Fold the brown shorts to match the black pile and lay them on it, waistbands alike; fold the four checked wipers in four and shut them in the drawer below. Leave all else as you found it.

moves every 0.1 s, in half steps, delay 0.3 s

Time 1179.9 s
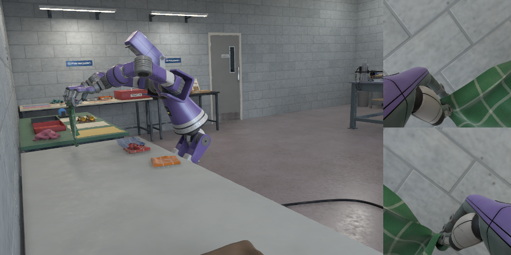C511 R304543731456587476426450454000t519544625i522553626m506544623r487547622e353514829 L333543682456586476578550537000t516450621i522443626m503449623r488451622e436496664

R438508468495500509500 L439508466494500511500
R439510469495500509500e493512458 L440510467495500509500
R446512470494500511500e496512461 L447512469495500509500
R454512475494500511500 L455512473497500510500
R466514484494500511500 L467512482496500511500
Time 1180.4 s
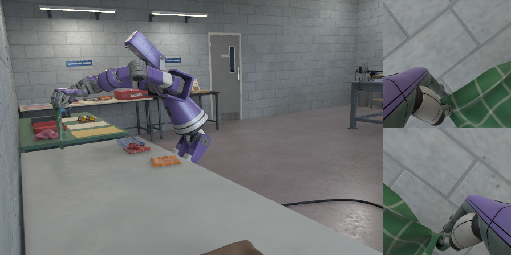C511 R287545722450582473431443456000t519544625i522553626m506544623r487547622e351518818 L316545673449582472574558534000t516450621i522443626m503449623r488451622e427502668

R480520491495500509500 L479520488495500509500
R496530498 L496530498497500505500
R508544507 L509544505
R517550511 L518552510e505524491
R523550512 L523552512e505522491
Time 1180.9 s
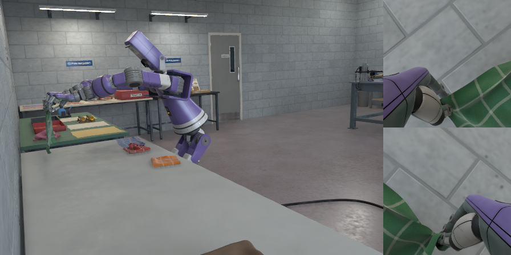C511 R279550717444577470435437458000t519544625i522553626m506544623r487547622e351524812 L308550669444577469570564532000t516450621i522443626m503449623r488451622e423510669

R530546516 L530546516e508520489
R535538519 L536538517e512518486
R540538522 L541536520e515514485
R541534525 L542534523e514512487
R541532525 L542534523
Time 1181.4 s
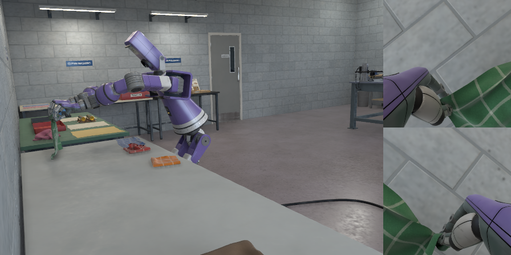C511 R286562721444577470435436458000t519544625i522553626m506544623r487547622e351531818 L315563672444577469570564532000t516450621i522443626m503449623r488451622e425516666

R544534524 L542534523500500500500
R542536523499500502500e506516526 L540534522
R540536522 L540536522499500502500
R539536521 L540538522e508520493
R539536521499500502500 L539536521499500502500e504518497
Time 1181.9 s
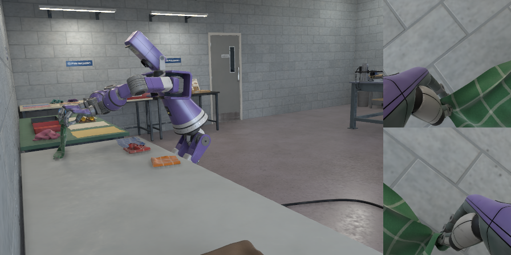C511 R298572728443576469436436459000t519544625i522553627m506544623r487547622e353536826 L327572679443576469569564532000t516450621i522443626m503449623r488451622e429520663

R539538521 L539538521499500502500e504522497
R538538523499500502500 L539538521499500502500e507524495
R539536521 L539536521498500504500e506528497
R540536522498500504500 L540536522e502526501
R540534522498500504500 L541534520498500504500
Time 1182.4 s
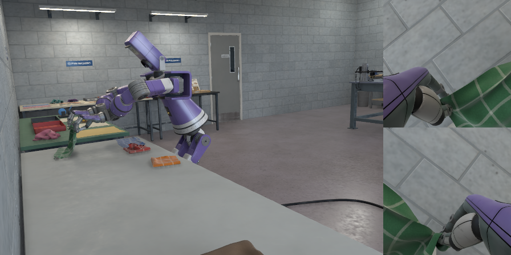C511 R308581734442575469437434459000t519544625i522553627m506544623r487547622e356542832 L338582685442575468568566531000t516450621i522443626m503449623r488451622e430526662

R540534522497500505500 L540534522497500505500
R542534523497500505500 L540536522497500505500
R540534522497500505500 L540534522497500505500
R542532523497500505500e512522511 L542532523497500505500e513550500
R542530523497500505500e510520510 L542530523496500507500e517550502
